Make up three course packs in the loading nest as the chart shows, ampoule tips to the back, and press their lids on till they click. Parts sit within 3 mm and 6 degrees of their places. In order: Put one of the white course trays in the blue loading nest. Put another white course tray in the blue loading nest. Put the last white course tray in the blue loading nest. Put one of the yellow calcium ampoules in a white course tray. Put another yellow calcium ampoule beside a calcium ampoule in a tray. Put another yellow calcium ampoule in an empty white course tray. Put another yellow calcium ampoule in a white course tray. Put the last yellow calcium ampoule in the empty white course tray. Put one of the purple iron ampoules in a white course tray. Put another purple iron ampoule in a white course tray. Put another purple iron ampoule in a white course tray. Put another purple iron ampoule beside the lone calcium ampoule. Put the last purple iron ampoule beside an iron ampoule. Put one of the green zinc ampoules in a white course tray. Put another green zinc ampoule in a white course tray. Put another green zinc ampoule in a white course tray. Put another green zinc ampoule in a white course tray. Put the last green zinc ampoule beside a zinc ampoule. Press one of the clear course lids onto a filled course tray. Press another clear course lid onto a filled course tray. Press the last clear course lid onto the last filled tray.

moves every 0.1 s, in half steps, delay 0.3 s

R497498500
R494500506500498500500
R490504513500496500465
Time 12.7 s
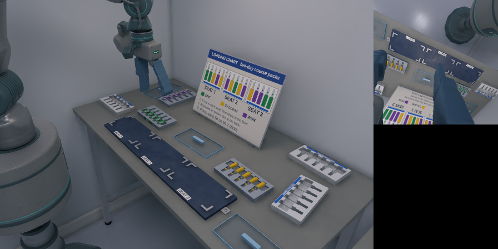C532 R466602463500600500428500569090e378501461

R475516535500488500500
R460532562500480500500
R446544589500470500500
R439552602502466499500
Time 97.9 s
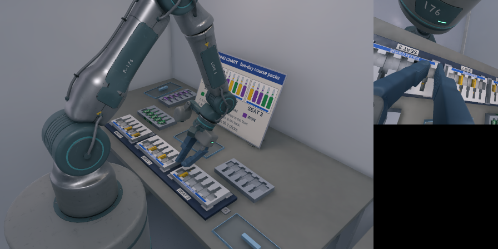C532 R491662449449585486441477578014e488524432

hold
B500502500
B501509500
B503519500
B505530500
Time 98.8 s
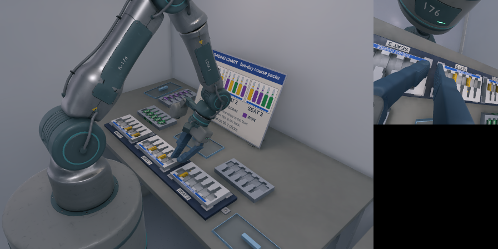C532 R486662457448584486441477578014e484523437

B510568500
R499498502 B510571500
B510572500
B510572501
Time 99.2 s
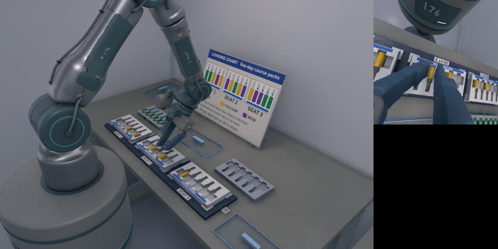C532 R469662478448584486441477577014e466523461

B509571501
B509568501
B509563500
B508556500
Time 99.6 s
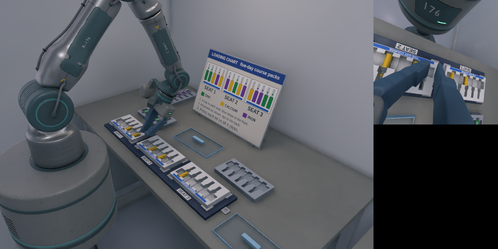C532 R453662499448584486441477577014e452523478

B506548500
B505540501
B504530501
B503520500
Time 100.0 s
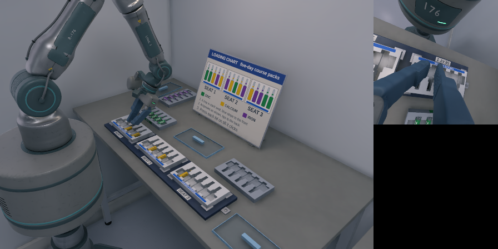C532 R437662519448584486441477577014e436523499

hold
hold
hold
hold
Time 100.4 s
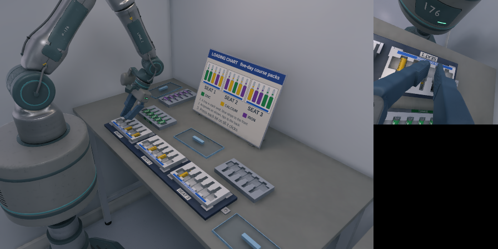C532 R430662528449584485441477577014e427523509

hold
R502498510500506500500
R509500523500514500497
R524502556502532501500
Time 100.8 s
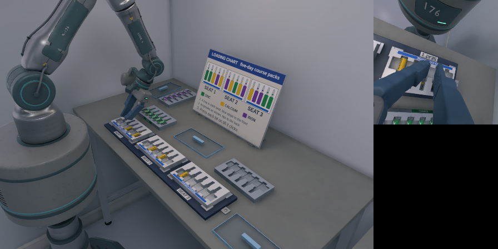C532 R430662527448584486441477577014e427523510

R541504589502548501500
R555506613504562501500
R562508626504570500500
R564508631506574500500
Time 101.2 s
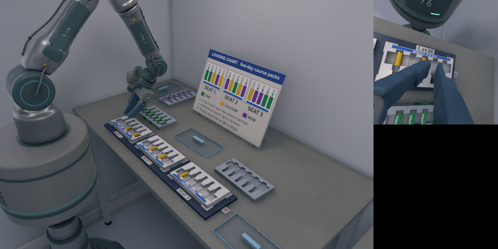C532 R435663538446584496458477588011e430526511

R563506630506576500500
R564506629506576499500
R565506630506576498500
R566506630506576497500
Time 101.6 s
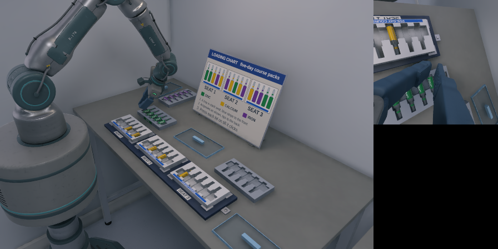C532 R446665560449584521498475597011e434532514

R565506627505574497500
R561504620506570498500
R553504605505562497500
R538502572505544496500
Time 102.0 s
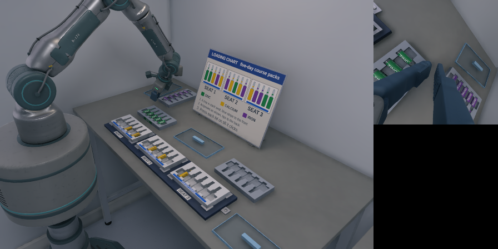C532 R460667586468583545547473584011e435537519

R519498539503526497500
R507496513503512497500
hold
R500498500
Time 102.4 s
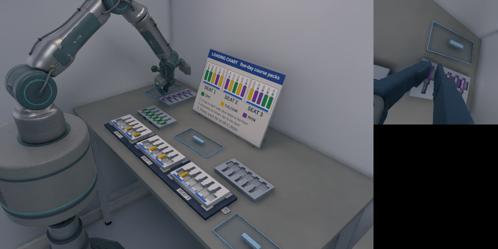C532 R470668605487583555574471561011e433541526

R500498500
R500500500
R504506495498500499500
R508512494
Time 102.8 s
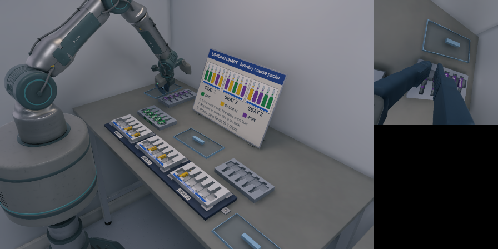C532 R470668606490582556575470559011e433541527

R508514494
R503512497
R500518500
R498528499
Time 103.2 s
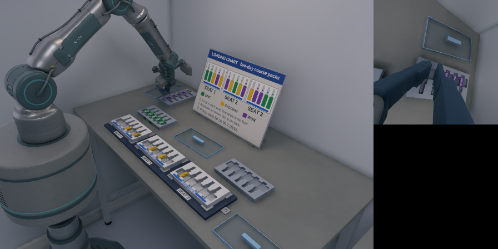C532 R472671605490583555575470559011e434543528

R498532499
R498524499
R498516499
R498508499500502500497
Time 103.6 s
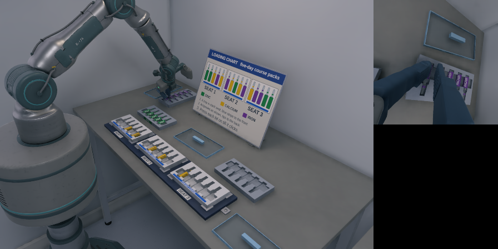C532 R472676605490583555575470559011e436547529

hold
R498500499500500500495
hold
R498500499500500500504
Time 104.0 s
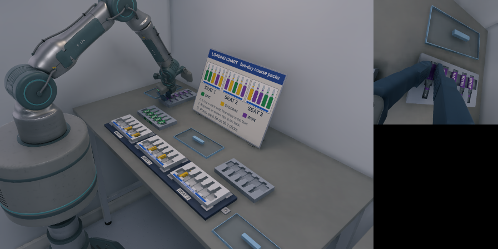C532 R472678605490583555576470558011e436548530

R494500498
R490500494
R480500486
R474500481
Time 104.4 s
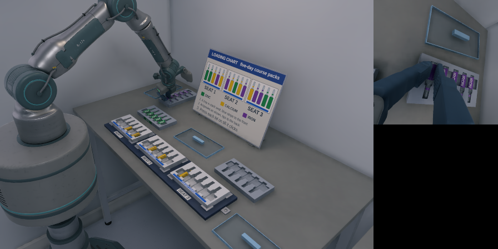C532 R472678605490583555576470558009e436548530

R473500479
R474500481
R479500485
R484500488
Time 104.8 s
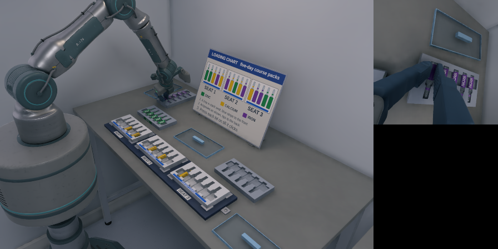C532 R468678602491583555576470558009e435546529

R490494494
R492484493500498500500
R492462485500492500500
R488444468500484500500
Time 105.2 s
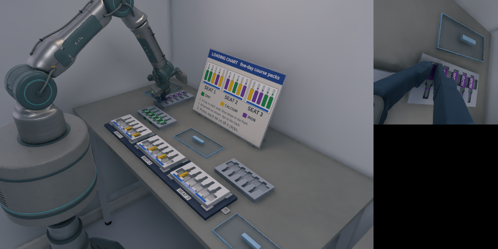C532 R465678600490583555575470558009e434544529

R478444437499466501500
R464462407497448503500
R456480383497436503500
R452494371497430502500
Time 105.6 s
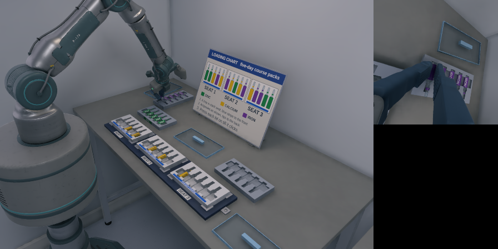C532 R463669594484583553568470567010e432537523

R451498367495426503500
R450500367494426502500
R450500366492426502500
R450500366494426501500
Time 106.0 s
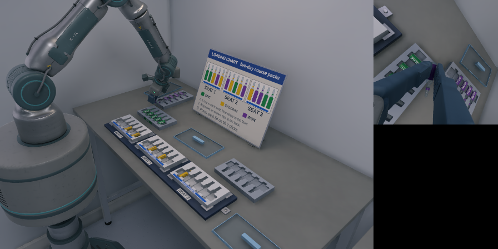C532 R455667573464583542536471589009e435533516

R451500365494426500500
R452500368494426499500
R457502377492432498500
R463504392494440500500
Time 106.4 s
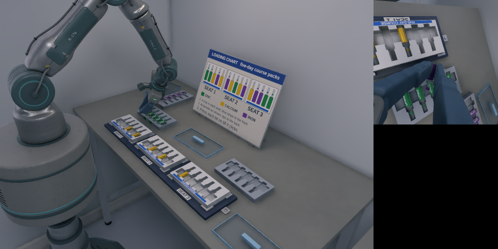C532 R445667547448584517488474596009e436531510

R474506424496458500500
R485504457497476501500
hold
R496500495498496499500
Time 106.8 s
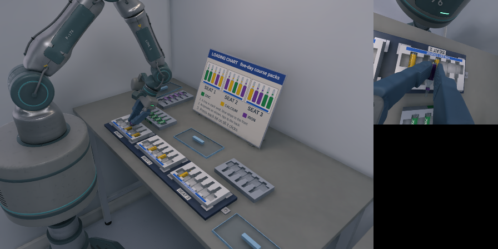C532 R437668523447584491448476582009e435528507

hold
hold
hold
hold
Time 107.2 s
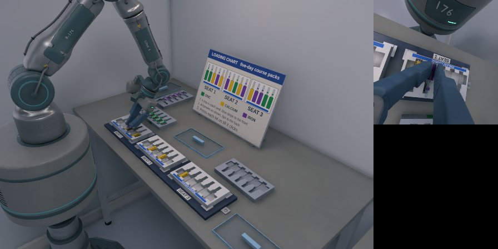C532 R436668520448584486442477578009e434528507

R497498500
hold
hold
R497498500
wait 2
R497510500502500501500
R496520502
R496528502
R496526502
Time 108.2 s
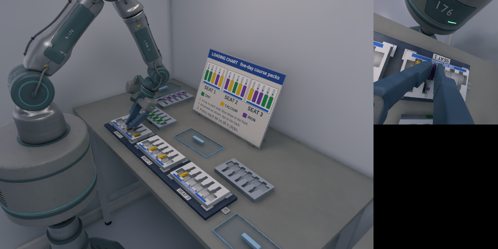C532 R436668520448584486442477578009e434528507

R497518500
R498510499500500500510
R498502499500500500503
R497500500
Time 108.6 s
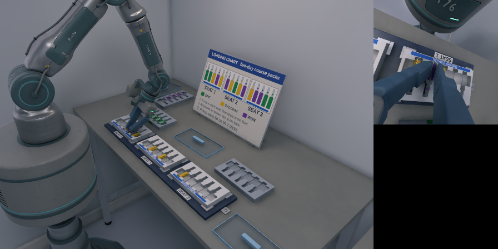C532 R435674521447584486442476578009e438532510

hold
hold
hold
hold
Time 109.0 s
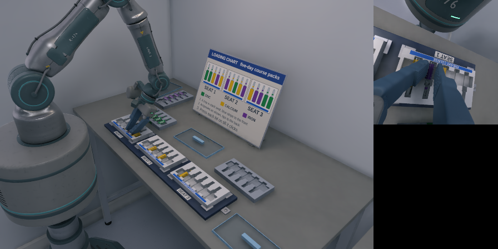C532 R435675521447584486442476578015e438532510

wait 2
R497490500
R499482502
R501466508500504500500
R506458521500512500500
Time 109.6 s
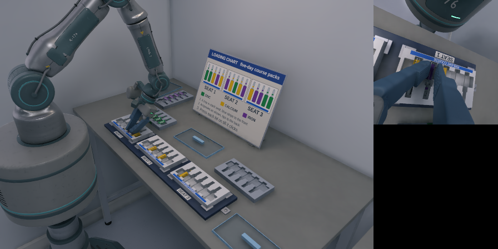C532 R435675521447584486442476578012e438532510

R519464551502528501500
R532480584502544501500
R544492611503558502500
R549496627504564500500
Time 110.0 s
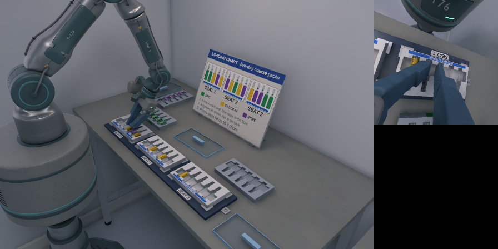C532 R436668524447584489447476581012e435529508

R551496632504568500500
R552496631504570499500
R553498632506570499500
R553498630506570498500
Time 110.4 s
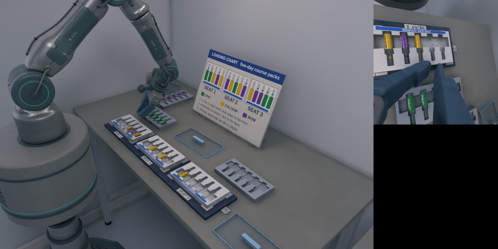C532 R447667550447584515489475596012e437533511

R554498630506570498500
R555496630505570497500
R553500628505570496500
R551504622505566497500
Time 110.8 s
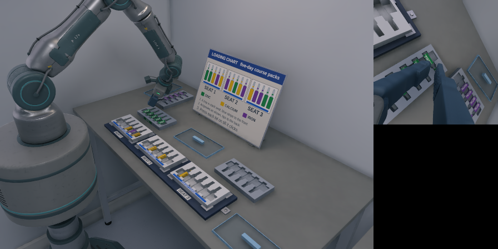C532 R457667573459583537529474592012e438536515

R540518598503554498500
R530530570503540498500
R516530537503524497500
R506520514
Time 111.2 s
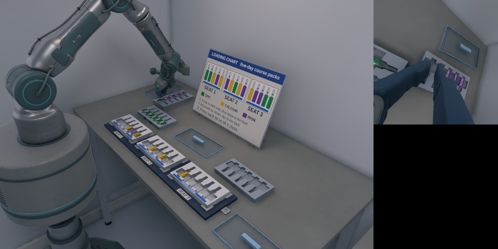C532 R469669600483583553569472566012e435541525

R500510500
hold
hold
hold
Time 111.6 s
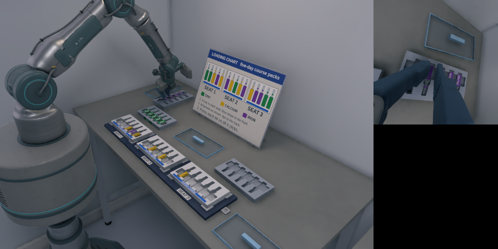C532 R471674605490583555576471558012e435544528

R502506501498500499500
R503514503
R503518503
R500516500
R498510499
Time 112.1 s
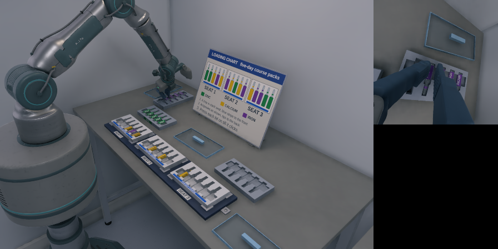C532 R471674605490583555575470558012e435545529

R498506499501500498495
hold
hold
hold
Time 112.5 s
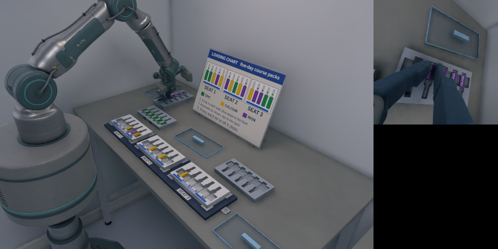C532 R472678606490583555575470559012e436548530

R498498499500500500496
R498492499
R498482496500498500504
R496460486500494500500
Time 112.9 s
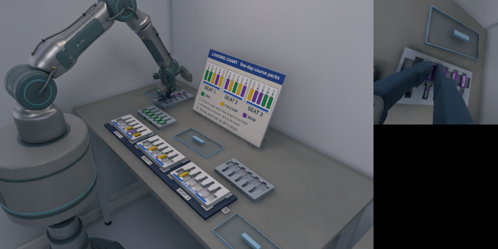C532 R472678606491583555575470558010e436548530

R494444468500488500500
R488446433499474501500
R484462400497462503500
R483480378497452503500
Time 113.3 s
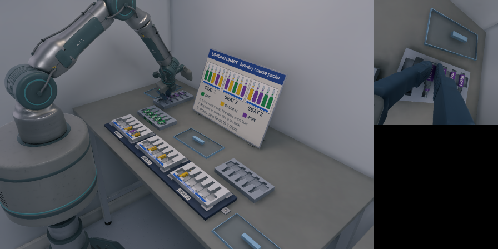C532 R472674604489583555574470560010e435543527

R481492368497446503500
R477500362497444502500
R477500361497444502500
R476500362495444502500
